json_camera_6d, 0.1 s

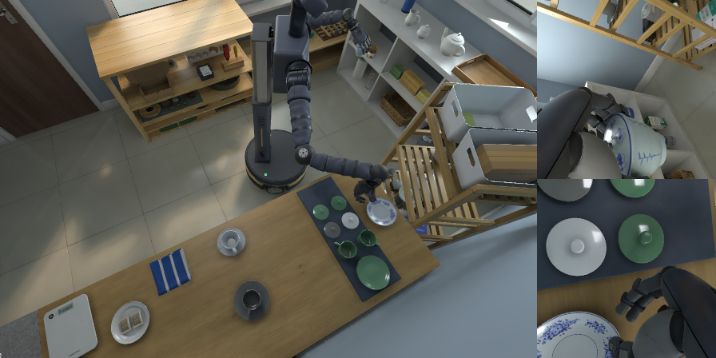R 470 100 1209, 57 54 63, -76 5 65, 24, tips 15 27 124, 23 67 125, 6 66 125, -10 40 66, -22 39 60. L 598 -843 1655, 43 28 86, -46 -75 47, 64, tips 15 -8 124, 21 -86 125, 4 -89 126, -12 -90 122, -27 -84 109. Base. Camera 1201, 1 -45 -89
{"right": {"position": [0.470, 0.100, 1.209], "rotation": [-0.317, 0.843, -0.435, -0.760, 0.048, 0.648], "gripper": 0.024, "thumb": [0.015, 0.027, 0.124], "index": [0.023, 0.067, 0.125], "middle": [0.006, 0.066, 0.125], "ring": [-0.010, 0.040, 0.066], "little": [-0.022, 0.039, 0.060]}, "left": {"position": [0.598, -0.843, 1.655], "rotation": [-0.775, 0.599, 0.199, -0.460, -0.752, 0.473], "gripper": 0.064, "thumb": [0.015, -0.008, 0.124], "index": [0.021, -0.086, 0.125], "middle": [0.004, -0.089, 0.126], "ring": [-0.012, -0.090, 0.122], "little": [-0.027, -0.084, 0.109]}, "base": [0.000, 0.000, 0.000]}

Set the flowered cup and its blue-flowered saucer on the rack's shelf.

{"right": {"position": [0.473, 0.115, 1.220], "rotation": [-0.292, 0.851, -0.436, -0.810, 0.022, 0.586], "gripper": 0.024, "thumb": [0.015, 0.028, 0.124], "index": [0.023, 0.067, 0.125], "middle": [0.006, 0.067, 0.125], "ring": [-0.010, 0.040, 0.065], "little": [-0.021, 0.039, 0.060]}, "left": {"position": [0.598, -0.843, 1.654], "rotation": [-0.775, 0.599, 0.199, -0.460, -0.752, 0.473], "gripper": 0.050, "thumb": [0.015, -0.031, 0.122], "index": [0.020, -0.074, 0.124], "middle": [0.004, -0.082, 0.124], "ring": [-0.012, -0.086, 0.122], "little": [-0.027, -0.084, 0.109]}, "base": [0.000, 0.000, 0.000]}
